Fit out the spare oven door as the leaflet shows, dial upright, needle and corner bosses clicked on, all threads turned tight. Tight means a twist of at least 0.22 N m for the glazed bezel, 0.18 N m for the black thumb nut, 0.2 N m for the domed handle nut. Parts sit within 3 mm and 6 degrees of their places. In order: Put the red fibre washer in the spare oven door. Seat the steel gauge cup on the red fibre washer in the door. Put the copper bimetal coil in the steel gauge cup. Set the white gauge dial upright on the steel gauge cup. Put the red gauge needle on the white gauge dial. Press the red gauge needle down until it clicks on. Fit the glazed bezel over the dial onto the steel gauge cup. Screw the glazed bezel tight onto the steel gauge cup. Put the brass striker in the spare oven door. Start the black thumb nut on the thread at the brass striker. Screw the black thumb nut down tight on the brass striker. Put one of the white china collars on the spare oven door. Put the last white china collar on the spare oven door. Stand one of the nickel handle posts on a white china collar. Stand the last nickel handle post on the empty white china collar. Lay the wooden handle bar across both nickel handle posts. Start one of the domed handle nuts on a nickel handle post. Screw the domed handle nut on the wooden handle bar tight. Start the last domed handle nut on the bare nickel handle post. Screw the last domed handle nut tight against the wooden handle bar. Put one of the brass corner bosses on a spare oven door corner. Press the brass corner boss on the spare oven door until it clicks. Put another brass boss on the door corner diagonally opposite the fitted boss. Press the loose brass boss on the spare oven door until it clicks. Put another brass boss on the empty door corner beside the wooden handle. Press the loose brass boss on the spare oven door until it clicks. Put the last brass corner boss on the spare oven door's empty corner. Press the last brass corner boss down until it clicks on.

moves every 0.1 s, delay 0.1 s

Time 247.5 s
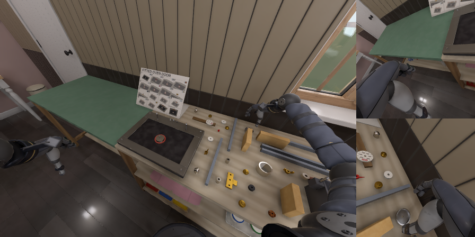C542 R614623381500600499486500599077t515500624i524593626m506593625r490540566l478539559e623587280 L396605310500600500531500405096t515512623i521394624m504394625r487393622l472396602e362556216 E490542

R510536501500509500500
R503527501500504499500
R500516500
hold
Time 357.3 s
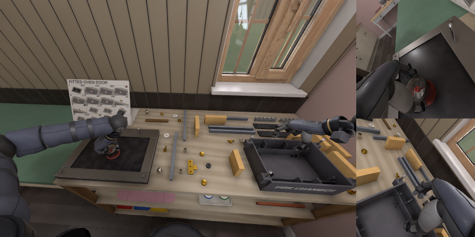C542 R617604327500600500455500589063t515508624i523586626m506586625r490540566l479539560e639563228 L413636338500600500599500513053t515489625i524421625m506421625r490460563l479461557e381567292 E508542

L500499500500514500500r500500497l500500497
L500499500500517500500m500511498r500500497
L500499500500517500500
L500499500500517500500r500499497l500499498
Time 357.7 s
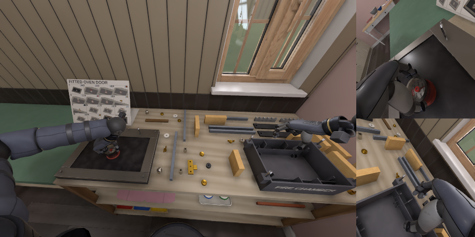C542 R617604327500600500455500589063t515508624i523586626m506586625r490540566l479539560e639563228 L413636338500600500600500499053t515489624i524422625m506422625r491460560l479461554e379566290 E508542

L500500500500522500500
L500500501500534500500
L500499501500541500500r499499499l500499499
L500499500501534500500
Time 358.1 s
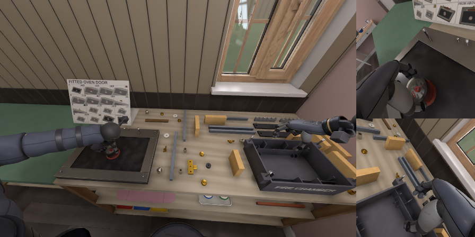C542 R617604327500600500455500589063t515508624i523586626m506586625r490540566l479539560e639563228 L413636339500600500592500460053t515489624i524422625m506422625r491460557l479460552e374564283 E508542

L500499500501523500500
L500499500500518500500r500498499l500499499
L500499500500517500500
L500500500500517500500
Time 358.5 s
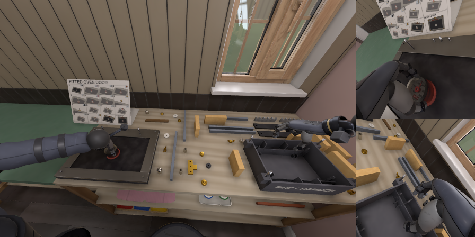C542 R617604327500600500455500589063t515508624i523586626m506586625r490540566l479539560e639563228 L414636339500600500569500427053t515490624i524422625m506422625r490458556l478459551e370562274 E508542

L500500500500521500500
L500500500500533499500
L501500501500543499500
L500500500500544500500
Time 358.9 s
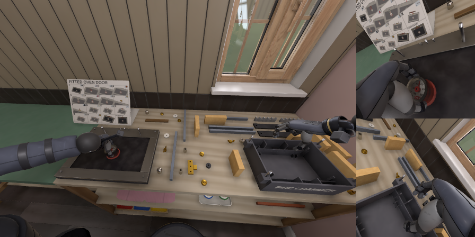C542 R617604327500600500455500589063t515508624i523586626m506586625r490540566l479539560e639563228 L414636339500600500539500408053t515490624i524422625m506422625r490457556l478458551e366559265 E508542

L500500500500541500500
L500500500500537500500
L500500500500532499500
L500500500500529499500
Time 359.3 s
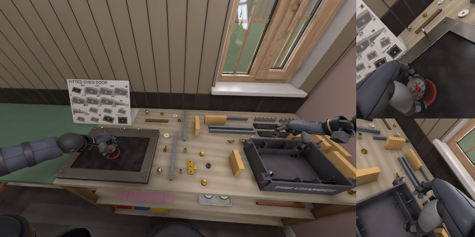C542 R617604327500600500455500589063t515508624i523586626m506586625r490540566l479539560e639563228 L414636339499600500479500402053t515489624i524422625m506422625r490457556l478458551e364556256 E508542

L500500500500528500500
L500500500500529500500
L500500500500530500500
L500500500499530500500
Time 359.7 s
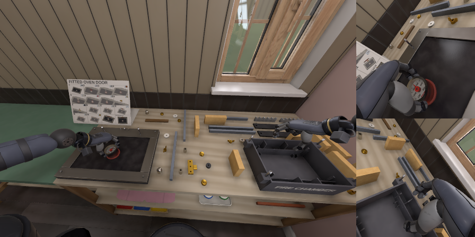C542 R617604327500600500455500589063t515508624i523586626m506586625r490540566l479539560e639563228 L414636339500600500440500420053t516490624i524422625m506422625r490457556l478458551e364556256 E508542

L500500500499533500500t498479497
L500500499499540500500
Re501500500 L501500499499546500500e508506531
L500500500499549499500
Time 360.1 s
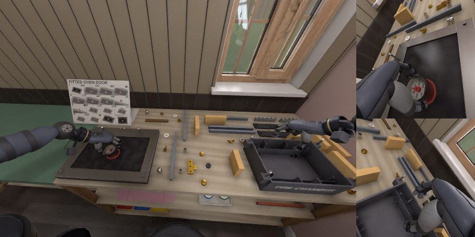C542 R617604327500600500455500589063t515508624i523586626m506586625r490540566l479539560e639563228 L414636339499600501413500451053t516489624i524422625m507422625r490457556l478458551e366559263 E508542

L500499500499551500500
L500500499499552500500
L500500499499553500500e521506542
L500499500499553501500
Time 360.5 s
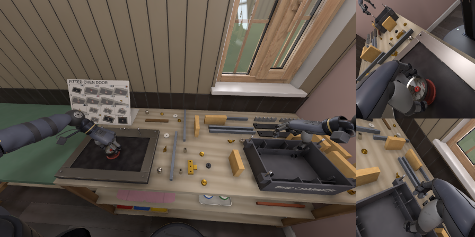C542 R617604327500600500455500589063t515508624i523586626m506586625r490540566l479539560e639563228 L414636339500600501405500530052t516489624i524422625m506422625r490457556l478458551e372562278 E508542

L500499499499553501500
L500499499499553501500t491480497e522501532
L500500501500491500500t487480497
Lt483481497
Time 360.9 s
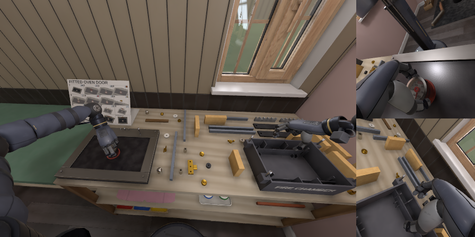C542 R617604327500600500455500589063t515508624i523586626m506586625r490540566l479539560e639563228 L414636338501600501443500582051t524488624i524422625m506422625r490457556l478458551e380563292 E508542

hold
R502501501 L506499504500501500500t497482497i498508499m499515496
L507499505
R502502501 L506499505500502500500
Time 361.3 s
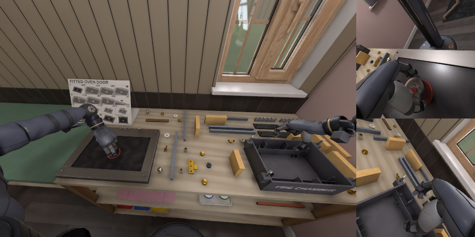C542 R617604327501600500455500589063t515508624i523586626m506586625r490540566l479539560e640563228 L414636338500600501430499571051t514487624i525424625m508419626r490457556l478458551e378563288 E508542

L506499504500511500500
R500501502 L506499503500519500500
L506499503500515500500
L505499503500507500500t490481497i499509499m500512497
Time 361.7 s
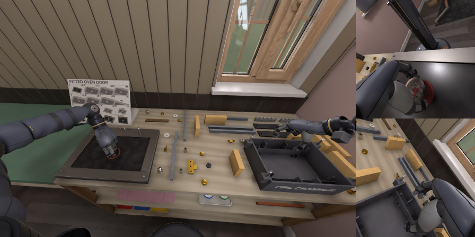C542 R617604327501600500455500589063t515508624i523586626m506586625r490540566l479539560e640563228 L414636338500600501441499580051t519488624i524424625m507421625r490457556l478458551e379563290 E508542

Lt487481497
Lt485481497
L501500501500500500500
hold
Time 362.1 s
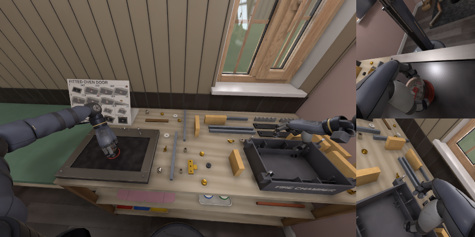C542 R617604327500600500455500589063t515508624i523586626m506586625r490540566l479539560e640563228 L414636338500600502444499583051t521488624i524423625m507421625r490457556l478458551e379563291 E508542

L501500501
hold
L500500501500500500500
hold
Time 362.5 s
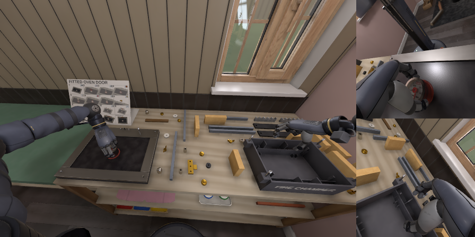C542 R617604327500600500455500589063t515508624i523586626m506586625r490540566l479539560e639563228 L413636337500600502443498582051t519487625i524423625m507421625r490457556l478458551e379563290 E508542

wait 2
Lt491483497i500508499
Lt495492499i500504500m500506499
Lt500501500i500499500m500500501
Lt500502500i500498500m500499500
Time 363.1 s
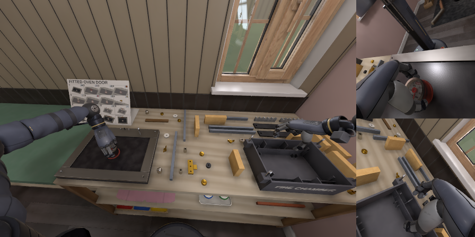C542 R617604327500600500455500589063t515508624i523586626m506586625r490540566l479539560e639563228 L413636337500600502442498582051t518487625i524423626m506420625r490457556l478458551e378563289 E508542

Lt499503500i500497500m500498500
Lt499504500i499497500m500497499
Lt498508500i499490500m500492500r500501502l500501502
Lt498514500i500483500m500484500r500501504l500501503
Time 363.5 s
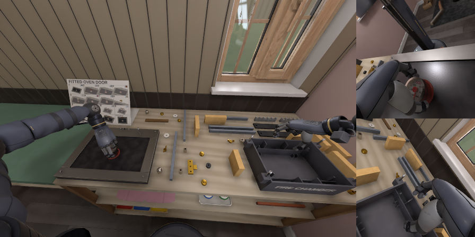C542 R617604327500600500455500589063t515508624i523586626m506586625r490540566l479539560e639563228 L413636338500600502443498582057t518491625i524420626m507417625r490457556l478458551e378563290 E508542

L500500499i500485500m500487500r500503505l501502506
Lt499507500r500501506l500500504
Lt499502500l500500502
L502492500499502500500r500500504l500500502
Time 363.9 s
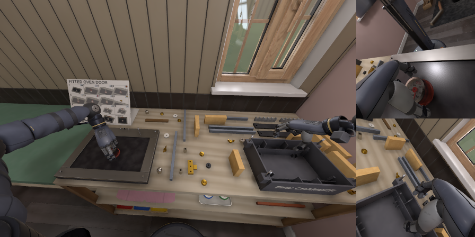C542 R617604327500600500455500589063t515508624i523586626m506586625r490540566l479539560e639563228 L413636337500600502443498582088t516505625i524402626m507402625r490460562l478460556e378563290 E508542

L505480501499503499500
L517475500499495499500
L533478496500484500500r500500501l500500501
L546485493500475500500
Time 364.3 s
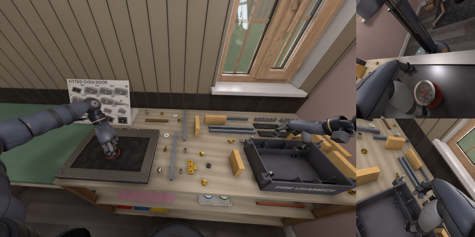C542 R617604327500600500455500589063t515508624i523586626m506586625r490540566l479539560e639563228 L418628337501600501440500580088t515505625i524402626m507402625r490460565l478460558e378562289 E508542

L552493492500468500500l501500501
L553499492500465500500e494496491
L551501492500464499500
L549502492500463499500l500501501
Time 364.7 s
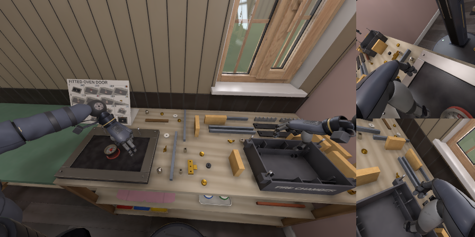C542 R617604327500600500455500589063t515508624i523586626m506586625r490540566l479539560e639563228 L440626334499600501410499545088t515505625i524402626m507402625r490460566l479460559e376561286 E508542

L547503492500463499500
L543503493500465499500
L539503494500468499500
L536502495501470499500
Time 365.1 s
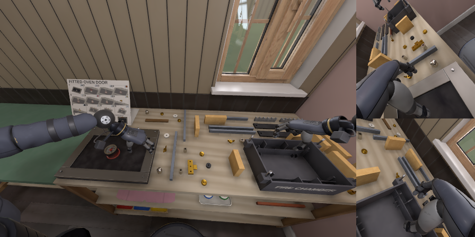C542 R617604327500600500455500589063t515508624i523586626m506586625r490540566l479539560e639563228 L459627331499600500400499494088t515505625i524402626m507402625r490460566l479461560e375561284 E508542

L534502494501472499500
L533502494500474499500
L532503494500474500500
L534504495500472500500
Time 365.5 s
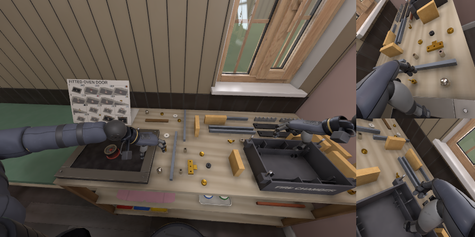C542 R617604327500600500455500589063t515508624i523586626m506586625r490540566l479539560e639563228 L473628328499600500411499455088t515505625i524402626m507402625r490460566l479461560e378562289 E508542

L536504496500470500500
L540504495501468499500
L546505494501465499500
L550507493501464500500e574533544
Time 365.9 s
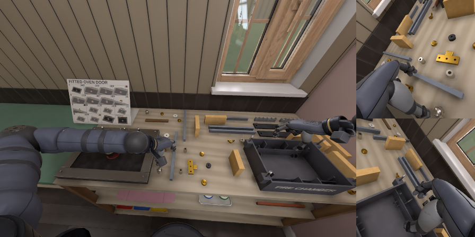C542 R617604327500600500455500589063t515508624i523586626m506586625r490540566l479539560e639563228 L489630325499600500439499421088t515505625i524402626m507402625r490460566l479461560e391570302 E508542

R500500500 L553508493501464500500e585532538
L551511493501468500500e584530525
L545514493500473500500e575528511
L530517495500481500500e551522502
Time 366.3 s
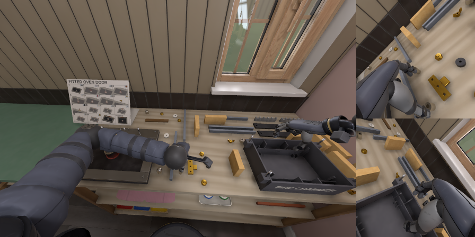C542 R617604327500600500455500589063t515508624i523586626m506586625r490540566l479539560e639563228 L511634322500600500483500401088t515505625i524402626m507402625r490460566l479461560e424584317 E508542

L515518497500490500500
L505513499500496500500
hold
L500501500
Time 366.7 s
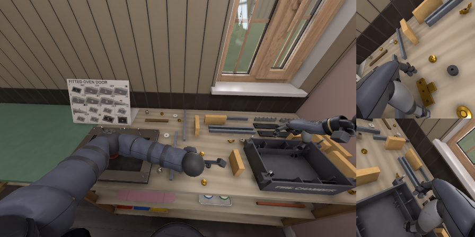C542 R617604327500600500455500589063t515508624i523586626m506586625r490540566l479539560e639563228 L517639321500600500498500400088t515505625i524402626m507402625r490460566l479461560e439591317 E508542

hold
L499501500
L499506500
L499513499
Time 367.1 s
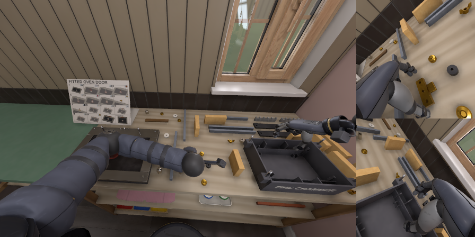C542 R617604327500600500455500589063t515508624i523586626m506586625r490540566l479539560e639563228 L517640321500600500497500400088t515505625i524402626m507402625r490460566l479461560e438591317 E508542

L500516499
L500514499
L500509500
hold
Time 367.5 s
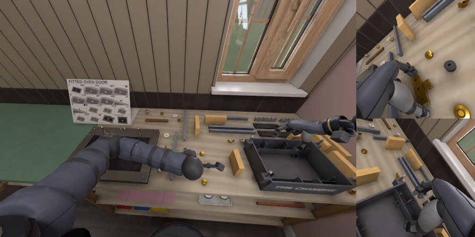C542 R617604327500600500455500589063t515508624i523586626m506586625r490540566l479539560e639563228 L517646321500600500497500400088t515505625i524402626m507402625r490460566l479461560e438594315 E508542

hold
hold
Lt500496500i500504500m500505500
hold
Li500503500m500505500
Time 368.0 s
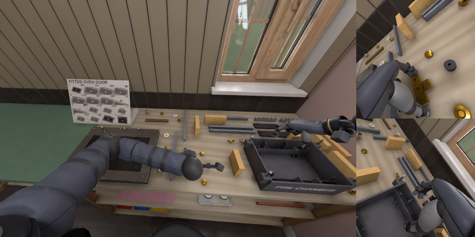C542 R617604327500600500455500589063t515508624i523586626m506586625r490540566l479539560e639563228 L517647321500600500497500400083t515502625i524405626m507404625r490460566l479461560e438594315 E508542

Lt500497500i500503500m500505500
Lt500497500i500503500m500505500
Lt500497500i500503500m500505500
Lt500497500i500503500m500505500
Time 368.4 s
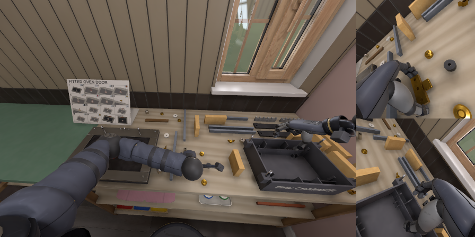C542 R617604327500600500455500589063t515508624i523586626m506586625r490540566l479539560e639563228 L517647321500600500497500400074t515498625i523408626m506411625r490460566l479461560e438594315 E508542

Lt500497500i500503500m500501500
Lt500497500i500503500m500499500
Lt499502500i500503500
Li500504500
Lt500494500i500502500m500504500r500500499l500500499
Lt501483500i500506500m500508499r500500497l501500498
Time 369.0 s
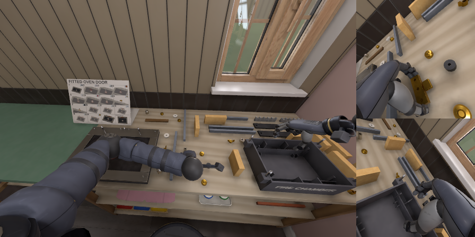C542 R617604327500600500455500589063t515508624i523586626m506586625r490540566l479539560e639563228 L517647321500600500497500400072t515498625i524413626m506411625r490460566l479461560e438594315 E508542

Lt501474499i499510500m500512499l501500497
Lt501477499i499511500r500500497
Lt501477498i499512499m499512498r500500497l501500497
L500495500r500500497
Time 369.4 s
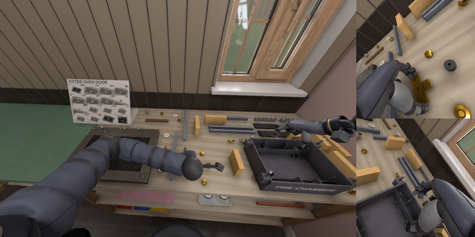C542 R617604327500600500455500589063t515508624i523586626m506586625r490540566l479539560e639563228 L517647321500600500497500400067t515495625i524413626m507413625r490460563l479461557e438594315 E508542

L499485500r500500497l500500498
L495472501r500500497l500500498e497485507
L486461503e487479508
L474458505r500499498l500499498e475477506
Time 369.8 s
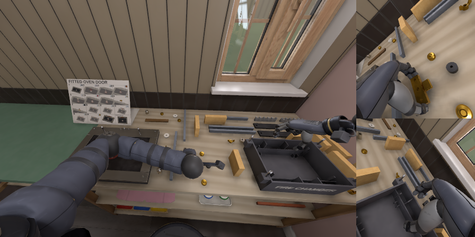C542 R617604327500600500455500589063t515508624i523586626m506586625r490540566l479539560e639563228 L517641321500600500497500400067t515495625i523414625m506414625r491460559l479461554e437591316 E508542

L462464508e462477501
L454472510
L450479512t500477498r499499499l500499499
L448485513500497500500
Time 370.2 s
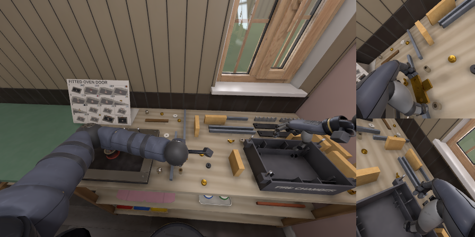C542 R617604327500600500455500589063t515508624i523586626m506586625r490540566l479539560e639563228 L504627324500600500497500400067t515495625i523414625m506414625r491459558l479460552e422582317 E508542

L448489515500490500500e453485480
L449492516500483501500m500511498r500499499l500499499e461485482
L449494519500478501500
L450496521500475500500
